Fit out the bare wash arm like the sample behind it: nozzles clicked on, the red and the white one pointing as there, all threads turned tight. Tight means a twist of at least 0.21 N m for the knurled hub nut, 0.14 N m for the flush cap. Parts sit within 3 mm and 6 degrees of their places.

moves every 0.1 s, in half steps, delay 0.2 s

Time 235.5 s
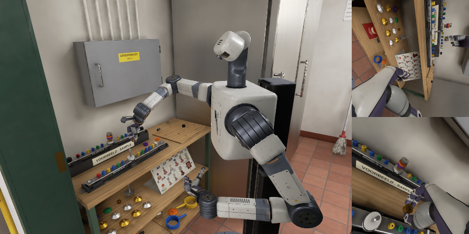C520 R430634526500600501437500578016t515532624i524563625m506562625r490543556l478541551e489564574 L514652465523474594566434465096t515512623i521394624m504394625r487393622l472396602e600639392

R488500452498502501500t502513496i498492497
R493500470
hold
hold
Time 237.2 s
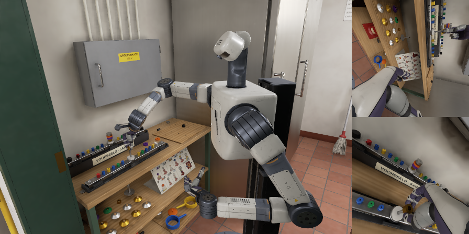C520 R427638514500600500438500578015t515531624i524563625m506561625r490543556l478541551e481567565 L514652465523474594566434465096t515512623i521394624m504394625r487393622l472396602e600639392

R500512500
R500510500
R500510500
R500512500
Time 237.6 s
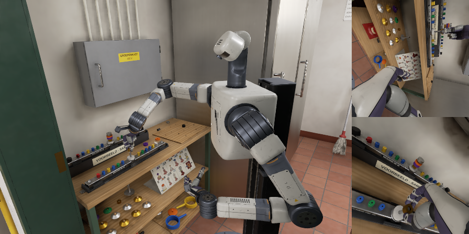C520 R427641514500600500438500578015t515531624i524562625m506562625r490543556l478541551e481568565 L514652465523474594566434465096t515512623i521394624m504394625r487393622l472396602e600639392

R500512500
R500512500
R500512500
R500512500
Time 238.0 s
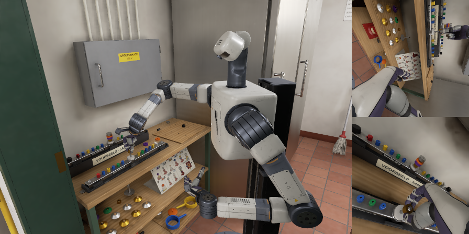C520 R427643514500600500438500578015t515531624i524562625m506562625r490543556l478541551e481570564 L514652465523474594566434466096t515512623i521394624m504394625r487393622l472396602e600639392

R500510500
R500510500
R500512500
R500512500
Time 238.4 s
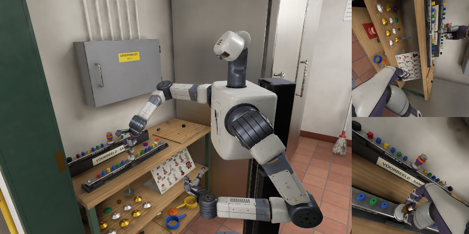C520 R427645514500600500438500578015t515531624i524562625m506562625r490543556l478541551e480571564 L514652465523474594566434465096t515512623i521394624m504394625r487393622l472396602e600639392

R500512500
R500512500
R500512500
R500510500e495496494
